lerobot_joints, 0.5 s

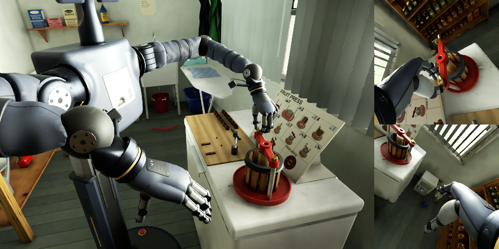R joints -2 109 -2 128 97 -39 10, 430 -311 326, 0 0 -100, 87 50 0, 96, tips 15 -12 123, 21 106 124, 4 106 125, -13 107 122, -28 104 102. L joints 94 62 -108 99 101 -41 -17, 551 251 226, -1 0 -100, -66 75 1, 21, tips 19 -30 124, 23 -67 125, 6 -64 125, -10 -41 59, -21 -40 53. Torso joints 838. Base. Camera 579 -576 667, -33 82 -46, 93 35 -5
{"right_j1.pos": -1.6, "right_j2.pos": 109.0, "right_j3.pos": -2.3, "right_j4.pos": 127.9, "right_j5.pos": 96.9, "right_j6.pos": -38.9, "right_j7.pos": 9.9, "right_grip.pos": 100, "right_thumb_x.pos": 14.9, "right_thumb_y.pos": -12.0, "right_thumb_z.pos": 123.1, "right_index_x.pos": 21.1, "right_index_y.pos": 105.6, "right_index_z.pos": 124.2, "right_middle_x.pos": 3.9, "right_middle_y.pos": 106.3, "right_middle_z.pos": 125.3, "right_ring_x.pos": -12.5, "right_ring_y.pos": 106.7, "right_ring_z.pos": 121.6, "right_little_x.pos": -28.2, "right_little_y.pos": 104.4, "right_little_z.pos": 102.2, "left_j1.pos": 94.4, "left_j2.pos": 61.6, "left_j3.pos": -107.6, "left_j4.pos": 99.3, "left_j5.pos": 100.6, "left_j6.pos": -40.6, "left_j7.pos": -17.1, "left_grip.pos": 22, "left_thumb_x.pos": 18.9, "left_thumb_y.pos": -29.5, "left_thumb_z.pos": 124.0, "left_index_x.pos": 23.0, "left_index_y.pos": -66.5, "left_index_z.pos": 125.3, "left_middle_x.pos": 5.9, "left_middle_y.pos": -64.1, "left_middle_z.pos": 124.8, "left_ring_x.pos": -9.7, "left_ring_y.pos": -41.3, "left_ring_z.pos": 59.0, "left_little_x.pos": -21.3, "left_little_y.pos": -40.2, "left_little_z.pos": 53.3, "t1.pos": 838.5, "forward.pos": 0.0, "left.pos": 0.0, "turn_left.pos": 0.0}

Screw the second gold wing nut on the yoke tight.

{"right_j1.pos": -1.5, "right_j2.pos": 109.0, "right_j3.pos": -2.6, "right_j4.pos": 128.0, "right_j5.pos": 96.8, "right_j6.pos": -38.9, "right_j7.pos": 9.9, "right_grip.pos": 100, "right_thumb_x.pos": 14.9, "right_thumb_y.pos": -12.0, "right_thumb_z.pos": 123.1, "right_index_x.pos": 21.1, "right_index_y.pos": 105.6, "right_index_z.pos": 124.3, "right_middle_x.pos": 3.9, "right_middle_y.pos": 106.3, "right_middle_z.pos": 125.3, "right_ring_x.pos": -12.6, "right_ring_y.pos": 106.7, "right_ring_z.pos": 121.6, "right_little_x.pos": -28.2, "right_little_y.pos": 104.3, "right_little_z.pos": 102.2, "left_j1.pos": 87.8, "left_j2.pos": 55.3, "left_j3.pos": -98.9, "left_j4.pos": 84.4, "left_j5.pos": 123.1, "left_j6.pos": -59.0, "left_j7.pos": -63.5, "left_grip.pos": 21, "left_thumb_x.pos": 15.4, "left_thumb_y.pos": -29.3, "left_thumb_z.pos": 124.3, "left_index_x.pos": 23.5, "left_index_y.pos": -65.3, "left_index_z.pos": 125.1, "left_middle_x.pos": 5.9, "left_middle_y.pos": -64.0, "left_middle_z.pos": 124.9, "left_ring_x.pos": -9.6, "left_ring_y.pos": -41.2, "left_ring_z.pos": 62.5, "left_little_x.pos": -20.6, "left_little_y.pos": -39.2, "left_little_z.pos": 56.6, "t1.pos": 839.3, "forward.pos": 0.0, "left.pos": 0.0, "turn_left.pos": 0.0}
